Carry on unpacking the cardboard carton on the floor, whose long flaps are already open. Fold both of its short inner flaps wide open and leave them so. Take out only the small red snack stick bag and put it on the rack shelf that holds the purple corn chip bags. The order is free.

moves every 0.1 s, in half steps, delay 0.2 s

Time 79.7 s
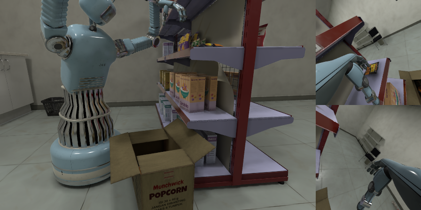C515 R487409436500600500573500432108t516523626i525655627m507655627r489656622l472656603e416411423 L523441522500600500427500568108t516477626i525345627m506345627r489344622l472344603e491458588

hold
R498500501 L488510495499502503500
L471528487498506505500
L455550477497510508500
L446566471495512513500
L450580467493512517500
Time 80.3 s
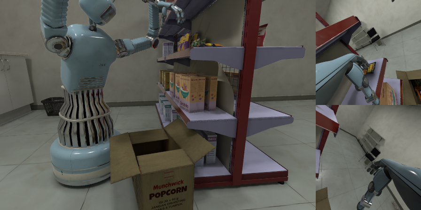C515 R487409436500600500573500432108t516523626i525655627m507655627r489656622l472656603e416411423 L519446520497600499429499570108t516477626i525345627m506345627r489344622l472344603e490459590

L460588464492514520500
L471594463492514520500
L482596464492512520500e466534526
L489600465492510520500
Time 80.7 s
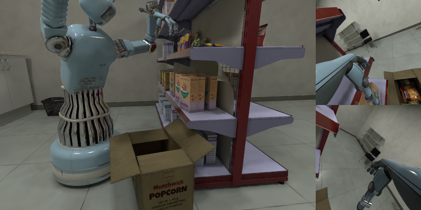C515 R487409436500600500573500432108t516523626i525655627m507655627r489656622l472656603e416411423 L509464512485599496437494577108t516477626i525345627m506345627r489344622l472344603e484467596

L495602467489508519500
L498602470489506519500
L502602472490506516500
L502604472489504514500
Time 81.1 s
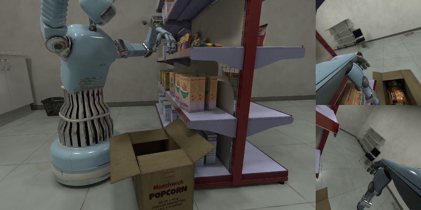C515 R487409436500600500573500432108t516523626i525655627m507655627r489656622l472656603e416411423 L506485504470595491444490582108t516477626i525345627m506345627r489344622l472344603e478475601

L503604474488500512500e480522510
L503606479489498510500e483518506
L504606480487496506500
L502606481487494504500
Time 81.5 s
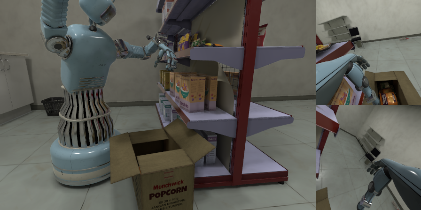C515 R487409436500600500573500432108t516523626i525655627m507655627r489656622l472656603e416411423 L506508498459590485447490584108t516477626i525345627m506345627r489344622l472344603e474481603

L496604482488492504500
L491606482487492502500
L491606482487492502500
L493606481489490501500
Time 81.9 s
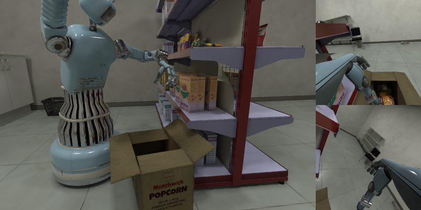C515 R487409437500600500573500432108t516523626i525655627m507655627r489656622l472656603e416411424 L506530493456586475445495583108t516477626i525345627m506345627r489344622l472344603e472487603

L492606479488490499500
L491604478488492499500
L490604476491490500500
L489604470493490499500
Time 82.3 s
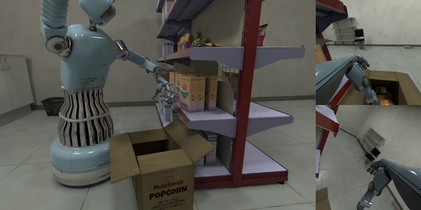C515 R487409436500600500573500432108t516523626i525655627m507655627r489656622l472656603e416411423 L504553488456582464440503580108t516477626i525345627m506345627r489344622l472344603e472498602

L489602465492490497500
L489600463492490497500
L487600460495490498500
L487598455495490498500
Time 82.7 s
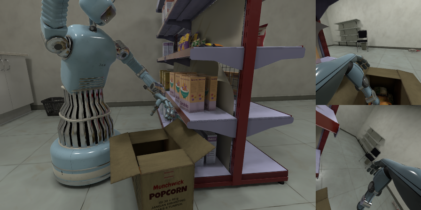C515 R487409436500600500573500432108t516523626i525655627m507655627r489656622l472656603e416411424 L501575480459580455434508575108t516477626i525345627m506345627r489344622l472344603e467517595

L485594452495490498500
L485588452496490497500
L486580453498490496500
L489570454498490496500
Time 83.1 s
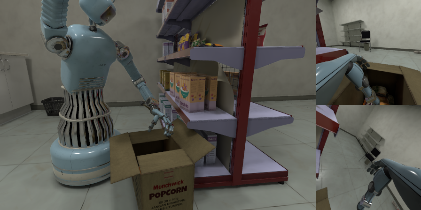C515 R487409436500600500573500432108t516523626i525655627m507655627r489656622l472656603e416411423 L499596470463577448429513569108t516477626i525345627m506345627r489344622l472344603e463534584

L489562456498492496500
L491552460496494497500
L492544461497494499500
L495536462499494498500
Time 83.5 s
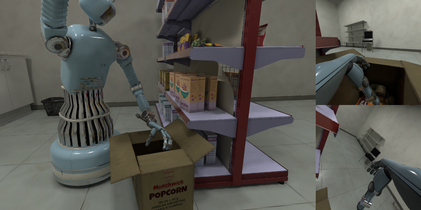C515 R487409436500600500573500432108t516523626i525655627m507655627r489656622l472656603e416411424 L496611459469577444425516564108t516477626i525345627m506345627r489344622l472344603e459545571

L496532464498496496500e505518455
L495526467497498495500e514512460
L497520468497498495500
L497502475496500496500
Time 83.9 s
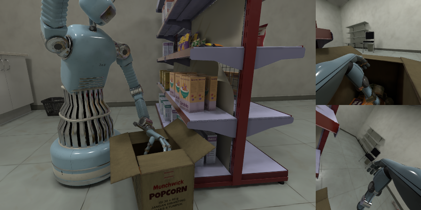C515 R487409436500600500573500432108t516523626i525655627m507655627r489656622l472656603e416411423 L495618451472576441423519561108t516477626i525345627m506345627r489344622l472344603e461550561

L499476485494502492500
L501456493493504490500
L504442494492508488500
L505436488493510490500
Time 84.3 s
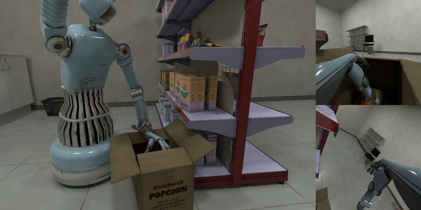C515 R487409436500600500573500432108t516523626i525655627m507655627r489656622l472656603e416411423 L495617446476575438425525561108t516477626i525345627m506345627r489344622l472344603e462552556

L509434482495512489500
L514438473499514489500
L518444464501514488500
L520450454504514489500
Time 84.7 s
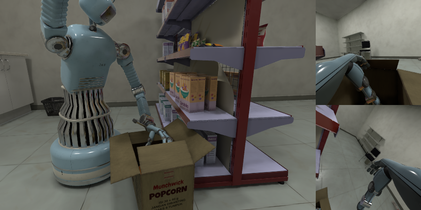C515 R487409436500600500573500432108t516523626i525655627m507655627r489656622l472656603e416411423 L496603443477575438432534565108t516477626i525345627m506345627r489344622l472344603e464549560

L522458449507516492500
L524470441510518493500
L526482436514516493500
L524494435521516494500
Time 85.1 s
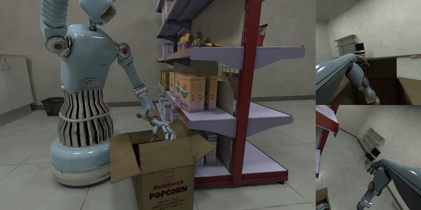C515 R487409436500600500573500432108t516523626i525655627m507655627r489656622l472656603e416411423 L501594433475579444443535574108t516477626i525345627m506345627r489344622l472344603e469549556

L521504434527516496500
L520512437530514497500
L516518443531512496500
L512522452534512497500
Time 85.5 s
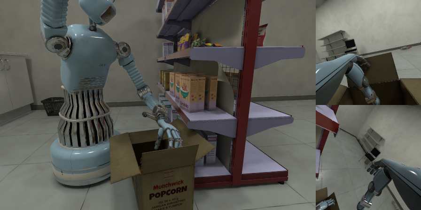C515 R487409436500600500573500432108t516523626i525655627m507655627r489656622l472656603e416411423 L506594419472588462454523586108t516477626i525345627m506345627r489344622l472344603e477550541

L506524459535510498500
L505522469530508498500
L500516478524506499500
L499510489516502501500
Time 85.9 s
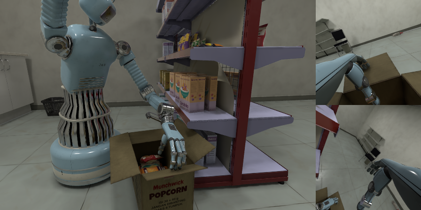C515 R487409436500600500573500432108t516523626i525655627m507655627r489656622l472656603e416411423 L508599410470595487462500593108t516477626i525345627m506345627r489344622l472344603e484547523

hold
hold
hold
hold
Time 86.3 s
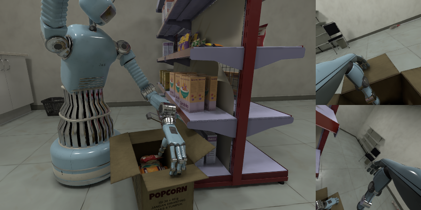C515 R487409436500600500573500432108t516523626i525655627m507655627r489656622l472656603e416411423 L508601408470595498464491593108t516477626i525345627m506345627r489344622l472344603e486545515

L500496500500502500500
L500480504504504500500
L500462513512506501500
L495444531517510503500
L489436550521512503500
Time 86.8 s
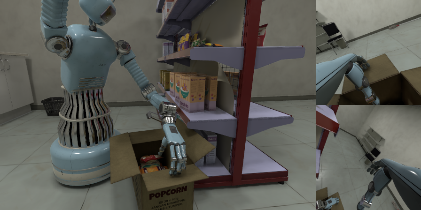C515 R487409436500600500573500432108t516523626i525655627m507655627r489656622l472656603e416411423 L508600409470595499465490593108t516477626i525345627m506345627r489344622l472344603e487545516

L484454571527510505500
L477480585530510507500
L473504594530510507500
L473516594530510507500
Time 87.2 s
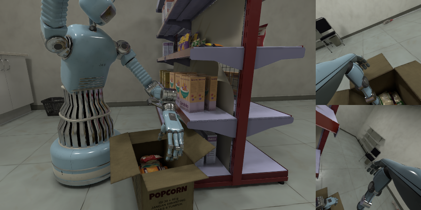C515 R487409436500600500573500432108t516523626i525655627m507655627r489656622l472656603e416411423 L506588420469594516472475593108t516477626i525345627m506345627r489344622l472344603e493540521

L472528592530510507500
L474534591529510508500
L474538591529508508500
L473538589529508508500
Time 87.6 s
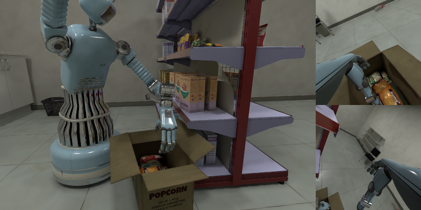C515 R487409436500600500573500432108t516523626i525655627m507655627r489656622l472656603e416411423 L500591441467586538480454587108t516477626i525345627m506345627r489344622l472344603e496539530

L473540589529508508500
L473540589526508507500
L474538587526508507500
L475536584526508507500
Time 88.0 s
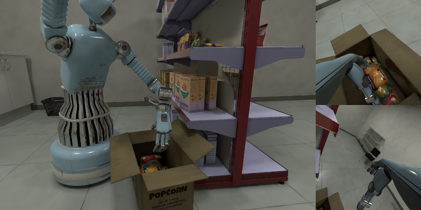C515 R487409436500600500573500432108t516523626i525655627m507655627r489656622l472656603e416411423 L494599461465575556488437576108t516477626i525345627m506345627r489344622l472344603e496538538

L476532579523508506500
L477528571521508505500
L481524565519508506500
L484520559516506505500
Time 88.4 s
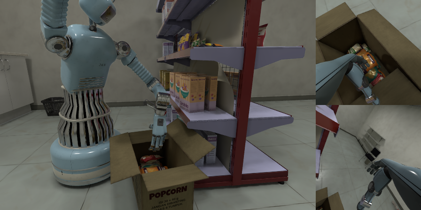C515 R487409436500600500573500432108t516523626i525655627m507655627r489656622l472656603e416411423 L489606480465561571495423564108t516477626i525345627m506345627r489344622l472344603e494538545

L485516550516506505500
L485510543514508506500
L488502539512508505500
L490494534510508506500
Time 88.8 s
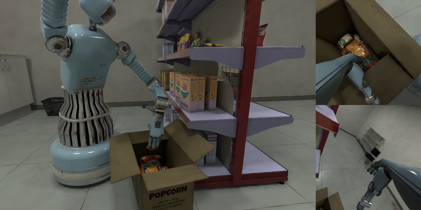C515 R487409437500600500573500432108t516523626i525655627m507655627r489656622l472656603e416411423 L485610494467550580502415553108t516477626i525345627m506345627r489344622l472344603e493537549

L496478515505508506500
L503462496500508504500
L504450489498510505500
L505440491497512508500
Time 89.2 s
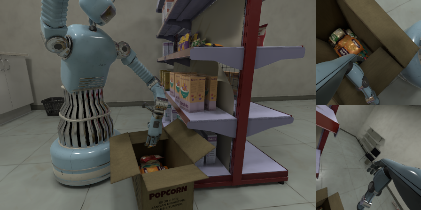C515 R487409436500600500573500432108t516523626i525655627m507655627r489656622l472656603e416411423 L483609500470543585509412547108t516477626i525345627m506345627r489344622l472344603e494536550

L504434496495512509500
L501430502494514510500e528468506
L499430512493518512500e533456513
L495434522494522514500e528456520
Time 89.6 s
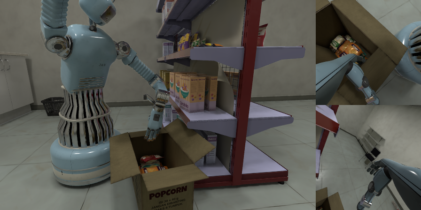C515 R487409436500600500573500432108t516523626i525655627m507655627r489656622l472656603e416411423 L484596499475544586517414549108t516477626i525345627m506345627r489344622l472344603e498532550

L492438533493524517500e520456528
L487446542492526520500e523446533
L485458550492528520500e516448537
L483472555494530519500e503460538
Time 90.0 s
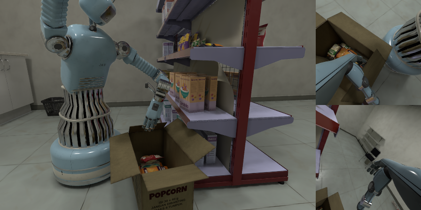C515 R487409436500600500573500432108t516523626i525655627m507655627r489656622l472656603e416411423 L484582503485547587534420550108t516477626i525345627m506345627r489344622l472344603e504523555

L482488558494530519500
L481502556494530519500
L484514553493530517500
L484520548490532516500
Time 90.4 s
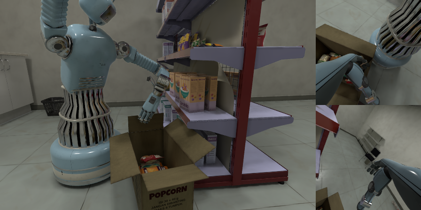C515 R487409437500600500573500432108t516523626i525655627m507655627r489656622l472656603e416411423 L481576515497552586555429544108t516477626i525345627m506345627r489344622l472344603e505513564

L485526543489532514500
L487532538489532514500
L489536532488532512500
L492538529487532511500
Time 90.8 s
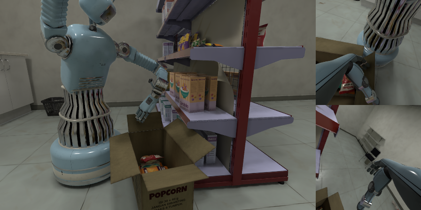C515 R487409436500600500573500432108t516523626i525655627m507655627r489656622l472656603e416411423 L478580525511558581573440534108t516477626i525345627m506345627r489344622l472344603e503511569

L495538522487532511500
L496538515486530512500
L497532508487526511500
L498524505490520507500
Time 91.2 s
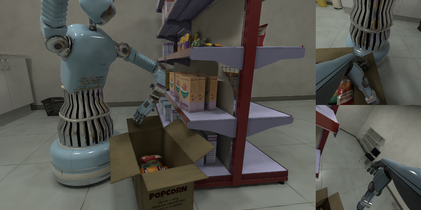C515 R487409436500600500573500432108t516523626i525655627m507655627r489656622l472656603e416411423 L477589531523567571584450519108t516477626i525345627m506345627r489344622l472344603e501513571

L499512503495512503500
hold
hold
L503488492497506504500
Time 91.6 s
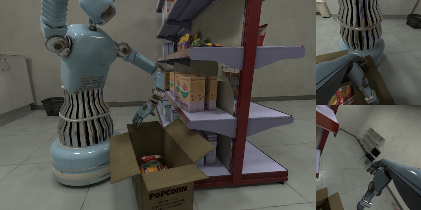C515 R487409436500600500573500432108t516523626i525655627m507655627r489656622l472656603e416411423 L477595532530573562589456509108t516477626i525345627m506345627r489344622l472344603e500516570

L507474483493516508500
L512460470488522512500
L515452462487526515500
L516464456486530516500
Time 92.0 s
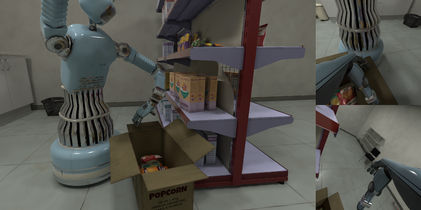C515 R487409436500600500573500432108t516523626i525655627m507655627r489656622l472656603e416411423 L478592530531576558591459505108t516477626i525345627m506345627r489344622l472344603e501515569

L515486454486532516500
L515508454487532515500
L516522452487530513500
L514532451486530512500
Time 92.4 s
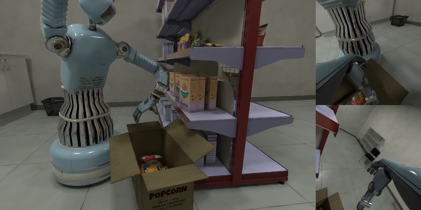C515 R487409436500600500573500432108t516523626i525655627m507655627r489656622l472656603e416411423 L481586520532585542595470488108t516477626i525345627m506345627r489344622l472344603e505516562

L514540451487532511500e506528444
L513548454487534511500e509520437
L514552455489534510500e503522438
L511556459491534509500
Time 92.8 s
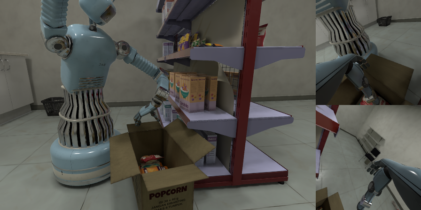C515 R487409436500600500573500432108t516523626i525655627m507655627r489656622l472656603e416411423 L485593509531591526592477469108t516477626i525345627m506345627r489344622l472344603e506523550

L507560465491534509500
L506562472491534509500
L505564478493536508500
L504566485495536509500
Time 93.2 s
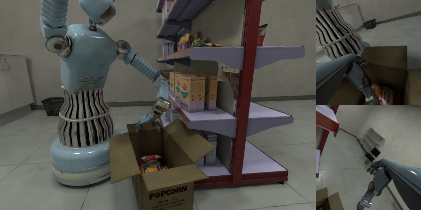C515 R487409436500600500573500432108t516523626i525655627m507655627r489656622l472656603e416411423 L487606499529595512583482447108t516477626i525345627m506345627r489344622l472344603e505529537

L501564488495534509500
L501556493495528507500
L502542495496522504500
L501522497496514502500
